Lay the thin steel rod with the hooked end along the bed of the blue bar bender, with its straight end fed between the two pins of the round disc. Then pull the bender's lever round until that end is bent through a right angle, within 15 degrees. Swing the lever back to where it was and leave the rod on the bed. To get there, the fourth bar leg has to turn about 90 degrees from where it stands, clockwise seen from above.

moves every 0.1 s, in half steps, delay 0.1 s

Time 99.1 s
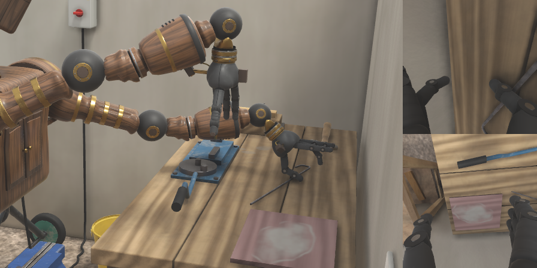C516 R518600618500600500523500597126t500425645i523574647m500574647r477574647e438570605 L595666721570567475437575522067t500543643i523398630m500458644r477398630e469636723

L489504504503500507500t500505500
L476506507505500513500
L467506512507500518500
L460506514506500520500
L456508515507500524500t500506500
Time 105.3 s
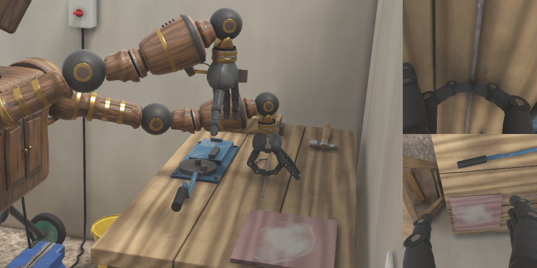C516 R518600618500600500523500597126t500425645i523574647m500574647r477574647e438570605 L562672721508600499401508514000t500512629i523406636m500495631r477406636e473628715

Li500499499m500509495
Lt500493496i500501500m500510494r500504502
Lt500492495i500504503m500511493r500505503
Li500506504m500512492r500506503
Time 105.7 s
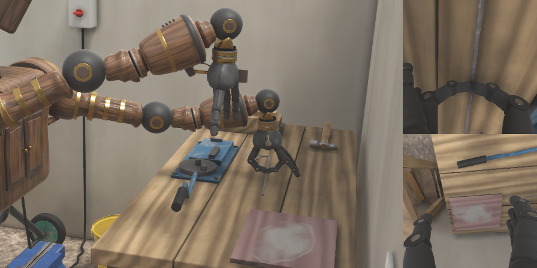C516 R518600618500600500523500597126t500425645i523574647m500574647r477574647e438570605 L562670721508600499401508514000t500512629i523406636m500495631r477410639e473627715

R498494500e500496500 L498494500t500491495i500507504m500513492r500505503
R498488500e500488500 L498488500e500494502
R500480500e500480500 L498480500t500490494i500505503m500514491r500504502e500484502
R500472500e500474500 L500472500t500490493i500506503m500515489r500504502e500474502
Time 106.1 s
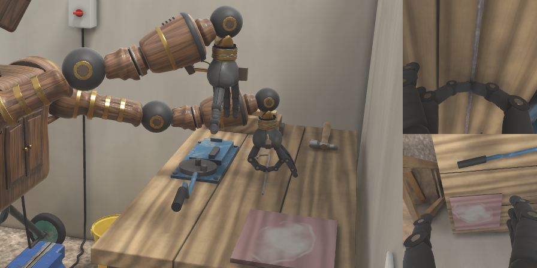C516 R518598618500600500523500597126t500425645i523574647m500574647r477574647e438569605 L562669721508600499401508514000t500512629i523413641m500495632r477416642e473626715

R498466500e500466500 L500464500i500507504m500516489r500505502e500466500
R498460500e502470498 L498458500e500462500
R500454500e507474497 L498452500e500458500
R500448500e504466499 L500446500i500503501r500502501e500454500
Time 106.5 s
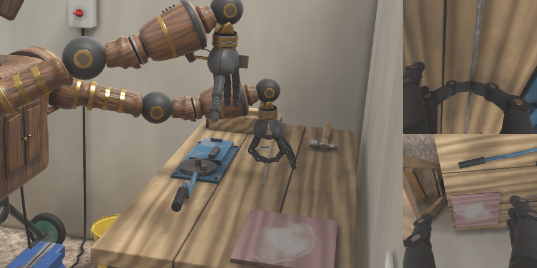C516 R518590618500600500523500597126t500425645i523574647m500574647r477574647e439562605 L562661721508600499401508514000t500512629i523420644m500495632r477421644e473619715

R498448500e500456500 L500446500e500452500
R498450500e498454500 L498450500e500454500
R500452500e500456500 L498454500e500456500
R500454500e500456500 L500456500e500458500
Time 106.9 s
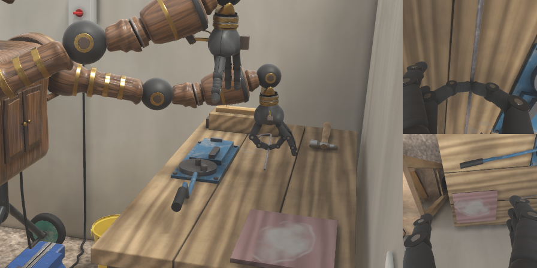C516 R518579618500600500523500597126t500425645i523574647m500574647r477574647e439553605 L562649721508600499401508514000t500512629i523422645m500495632r477422645e473608715

R500454500e500456500 L500454500e500456500
R500454500e500456500 L500452500e500456500
R500454500e500456500 L498452500e500456500
R500454500e500456500 L498454500e500456500
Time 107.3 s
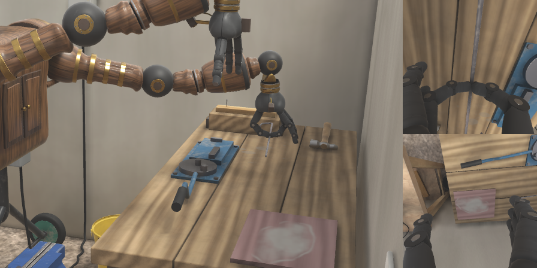C516 R518569618500600500523500597126t500425645i523574647m500574647r477574647e439543605 L562639721508600499401508514000t500512629i523422645m500495632r477422645e473598715

R500454500e500456500 L500454500e500456500
R500454500e500454500 L500452500e500456500
R500452500e498454500 L500452500e500456500
R500452500e500454500 L498454500e500456500
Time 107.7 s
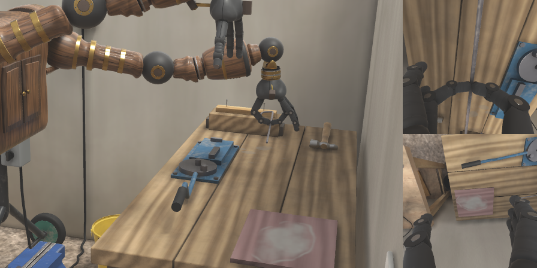C516 R518559618500600500523500597126t500425645i523574647m500574647r477574647e439533605 L562629721508600499401508514000t500512629i523422645m500495632r477422645e473588715

R500456500e500458500 L498456500e500458500
R500456500e500458500 L498456500e500458500
R500452502e498454500 L500452500e500456500
R500452502e498454500 L500450500e500454500
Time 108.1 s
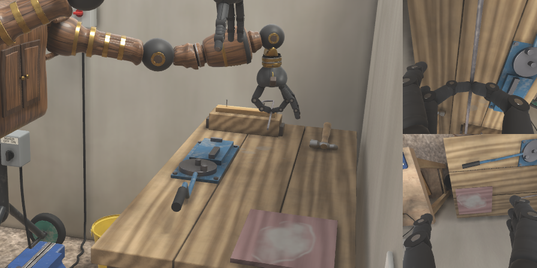C516 R518549618500600500523500597126t500425645i523574647m500574647r477574647e439523605 L562620721508600499401508514000t500512629i523422645m500495632r477422645e473578715

R498454500e500456500 L500452500e500456500
R498454500e500456500 L498454500e500456500
R500454500e500456500 L498456500e500458500
R500454500e500458500 L500454500e500458502
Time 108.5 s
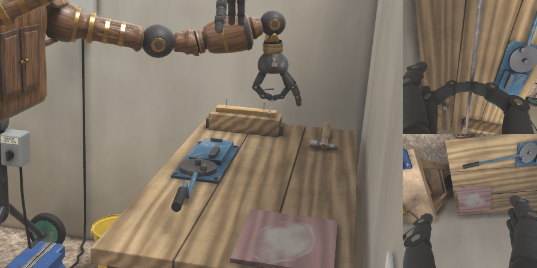C516 R518539618500600500523500597126t500425645i523574647m500574647r477574647e439513605 L562609721508600499401508514000t500512629i523422645m500495632r477422645e473568715

R500454500e500456500 L500452500e500456500
R500452500e500456500 L500452500e500456500
R498454500e500456500 L498454500e500456500
R498454500e500456500 L498454500e500456500
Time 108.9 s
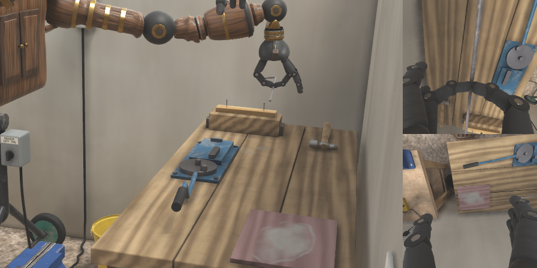C516 R518529618500600500523500597126t500425645i523574647m500574647r477574647e439503605 L562600721508600499401508514000t500512629i523422645m500495632r477422645e473558715

R500456500e500458500 L498456500e500458502
R500462500e500456500 L500460500e500460502
R500470500e493446503 L500468500e500464502
R500476500e493458503 L500476500e500474502
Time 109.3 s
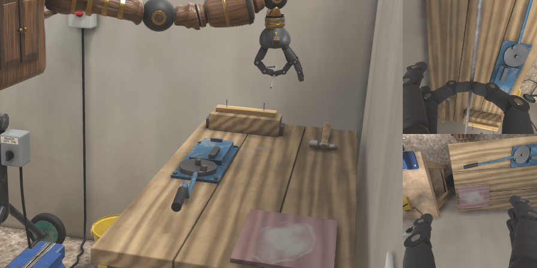C516 R518521618500600500523500597126t500425645i523574647m500574647r477574647e439493605 L562591721508600499401508514000t500512629i523422645m500495632r477422645e473549715

R498482500e498480502 L498482500e500486502
Re500494500
R498496500 L500494500
hold
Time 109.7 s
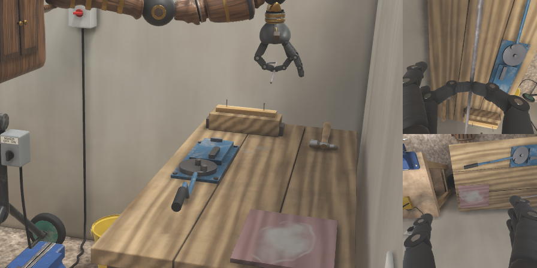C516 R518518618500600500523500597126t500425645i523574647m500574647r477574647e438488605 L562588721508600499401508514000t500512629i523422645m500495632r477422645e473545715

hold
hold
L489514506500500498500t500489492m500515490
L478532510
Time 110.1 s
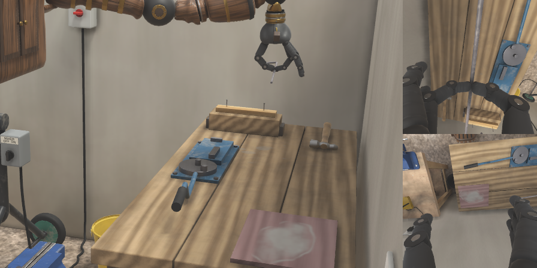C516 R518518618500600500523500597126t500425645i523574647m500574647r477574647e438487605 L562588721508600499401508514000t500512629i523422645m500495632r477422645e473545715

L469548514499502496500
R500498502 L466552517497502493500
L459564520498502491500
L455570519498502489500
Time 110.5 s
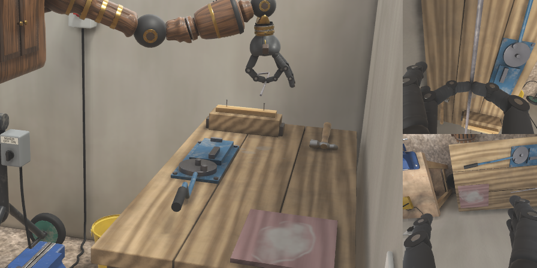C516 R519518618500600500523500597126t500425645i523574647m500574647r477574647e438487605 L555599724512599498402513515000t500512629i523422645m500495632r477422645e467562721

L453576521498502487500
L455574519498502487500
L455576519498502489500
L455576521498502491500
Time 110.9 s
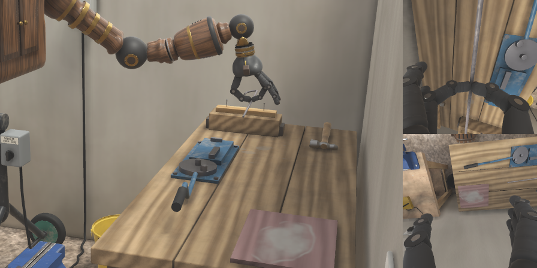C516 R518518618500600500523500597126t500425645i523574647m500574647r477574647e438488605 L546616729522598497404522517000t500512629i523422645m500495632r477422645e452581731

L455576521499502494500
L455576521
L455576519500502500500
L455574519501502504500
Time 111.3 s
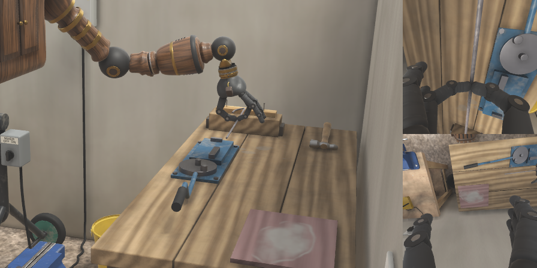C516 R518518619500600500523500597126t500425645i523574647m500574647r477574647e438488605 L536634733525597496405525518000t500512629i523422645m500495632r477422645e438590739

L455572521504502509500
L452570523505502513500
L455564521503502513500
L457556520503502513500
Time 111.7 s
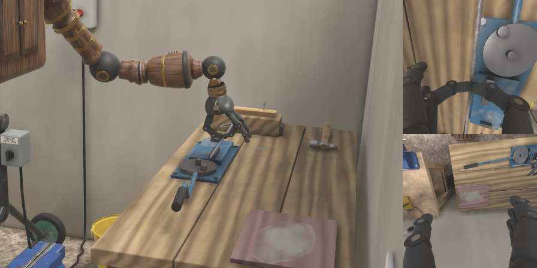C516 R518518618500600500523500597126t500425645i523574647m500574647r477574647e439488605 L526650738518598498404518520000t500512629i523422645m500495632r477422645e430595742

L460546518504502511500
L464534515504502509500
L471524514503502507500
L478514510502502502500
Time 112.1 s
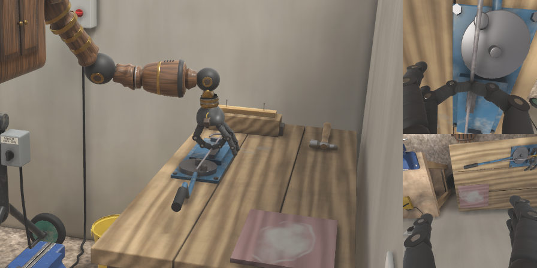C516 R518518619500600500523500597126t500425645i523574647m500574647r477574647e438488605 L517660742510599501403510522000t500512629i523422645m500495632r477422645e426597743

L487506505
hold
L500498500
hold
hold
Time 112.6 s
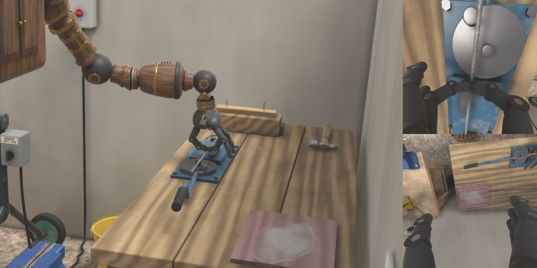C516 R518518619500600500523500597126t500425645i523574647m500574647r477574647e438488605 L515662743510600501403509523000t500512629i523422645m500495632r477422645e424597745

hold
L496500501
L494502501500500502500
L494504501
L494504501
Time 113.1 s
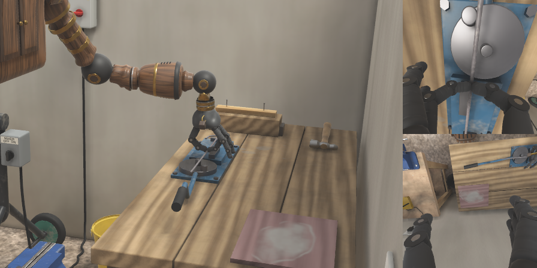C516 R518518618500600500523500597126t500425645i523574647m500574647r477574647e438488605 L514662743509600501403509523000t500512629i523422645m500495632r477422645e424597745

L496508501
L498512500
L498516500
L498518500
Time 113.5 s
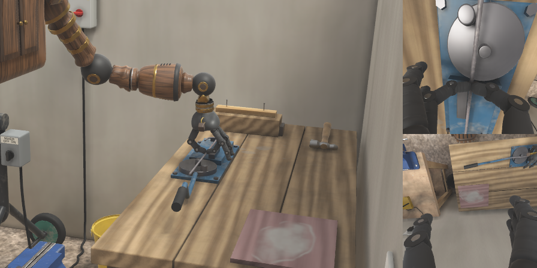C516 R518518618500600500523500597126t500425645i523574647m500574647r477574647e438488605 L514664743509600501403509523000t500512629i523422645m500495632r477422645e423598744

L500516500
L500514500
L498510498
L498506498t500492494m500512493
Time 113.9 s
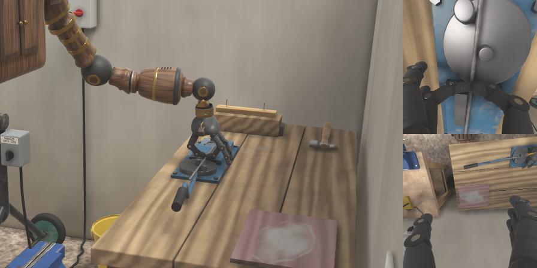C516 R518518618500600500523500597126t500425645i523574647m500574647r477574647e438488605 L514668743509600501403508522000t500511629i523422645m500495632r477422645e424598743

Lt500497498m500504498
Lt500501500m500499500
Lt500503500m500498500
Lt500504500m500496500
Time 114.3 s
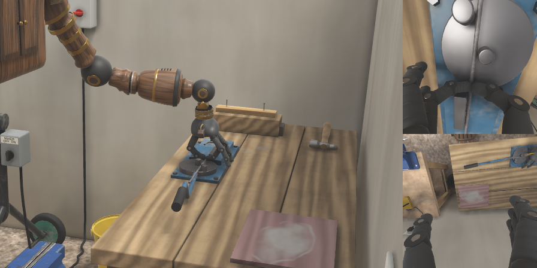C516 R518518618500600500523500597126t500425645i523574647m500574647r477574647e438488605 L514669743509600501403508523000t500512629i523422645m500494632r477422645e424598742

Lt500505500m500495500
Lt500506500i500488494m500491499r500489494
L500500500t500503500i500486492r500483491
Li500486492r500485492
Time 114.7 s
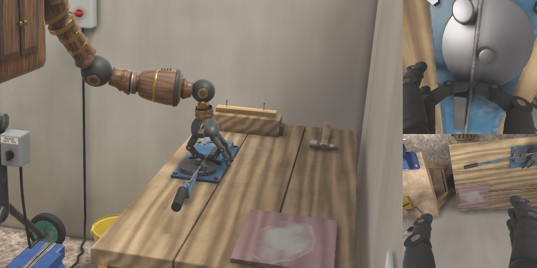C516 R518518618500600500523500597126t500425645i523574647m500574647r477574647e438488605 L514669743509600501403508523009t500516629i523421644m500489632r477421644e424598742

Li500487491r500486490
L500498500i500490493r500490492
L500492500i500491493
L498484500i500494495r500495496
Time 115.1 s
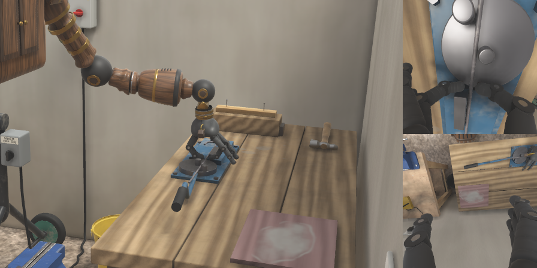C516 R518518618500600500523500597126t500425645i523574647m500574647r477574647e438488605 L514669743509600501403508523016t500518629i523404634m500484631r477403633e424598742

L498474502
L498464500
L500458500
L500458500
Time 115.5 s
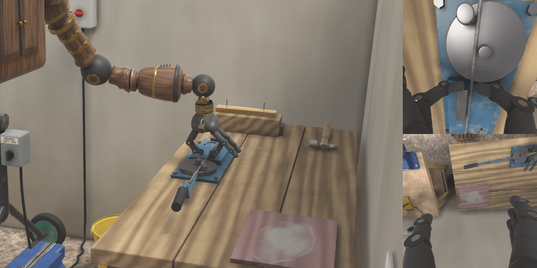C516 R518518618500600500523500597126t500425645i523574647m500574647r477574647e438488605 L514664743509600501403509523016t500518629i523398630m500484631r477398629e423598744

L500472500
L498490500
hold
hold
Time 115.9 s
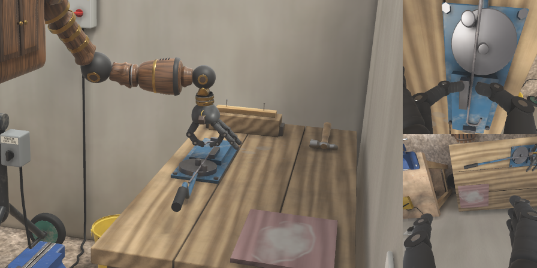C516 R518518618500600500523500597126t500425645i523574647m500574647r477574647e438488605 L514658743509600501403509523016t500518629i523398629m500484631r477398629e423596747

hold
Lt500506507i500503503m500494506r500504503
Lt500522515i500512509m500476515r500513509
Lt500544518i500522515m500460517r500522515
Lt500548512i500523514m500453511r500523514
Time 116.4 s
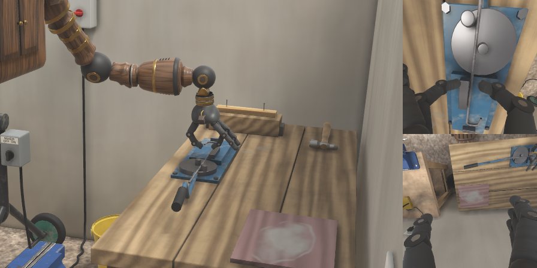C516 R518518618500600500523500597126t500425645i523574647m500574647r477574647e438488605 L514658743509600501403508523038t500527639i523404634m500472641r477405634e423596747

Lt500541503i500518510m500466503r500518510
Lt500524497
Li500505502m500490498
Lm500494498
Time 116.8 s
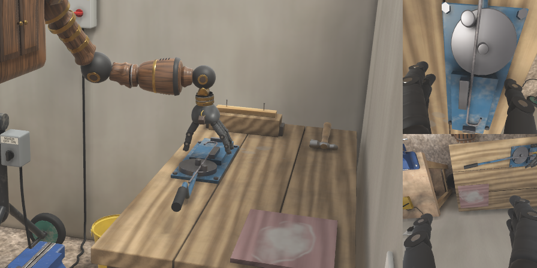C516 R518518618500600500523500597126t500425645i523574647m500574647r477574647e438488605 L514658743509600501403508523124t500573646i523424646m500431648r477425646e423596747

L499496496498500500500t500498499i500505500m500501499r500505500
L496488481496500499500t500490499i500512500m500510499r500513500
L493478466494502501500t500489500m500511500
L490470449490502500500t500490499i500511499m500510499r500511499
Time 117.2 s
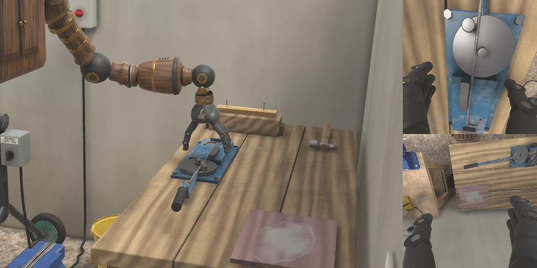C516 R518518619500600500523500597126t500425645i523574647m500574647r477574647e438488605 L513656740509600499403509522116t500568646i523433647m500434647r477434647e422597747

L489464436488502498500t500492500i500511500m500511500r500511500
L485460423486502497500i500511500m500511500r500512500
L483460413484502499500t500494500i500512500m500512500r500512500
L482460407484502499500t500494500i500511500m500511500r500512500
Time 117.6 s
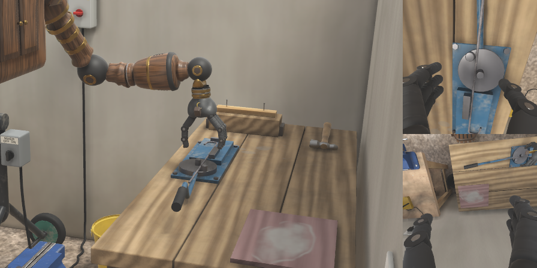C516 R518518618500600500523500597126t500425645i523574647m500574647r477574647e438488605 L510648725511599489404513523095t500560646i523446647m500447647r477447647e420598745

L481460404482502498500t500493499i500511500m500511500r500512500
L481464402480502500500t500492499i500512500m500512500r500512500
L482468400480502500500t500491499i500512500m500512500r500512500
L482472398480502498500t500490500i500512500m500511500r500510500
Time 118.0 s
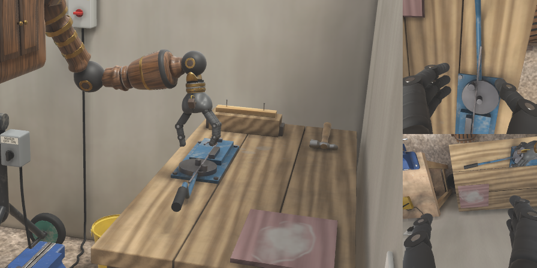C516 R518518618500600500523500597126t500425645i523574647m500574647r477574647e438488605 L506640704511596476404517522074t500552645i523459647m500460647r477461647e419602739

L482476398478502498500t500489500i500505500m500505500r500505500
L480480398476502497500t500489500i500505500m500505500r500504500
L480484398476502497500t500489500
L481490396476504497500t500497500i500501500m500501500r500501500
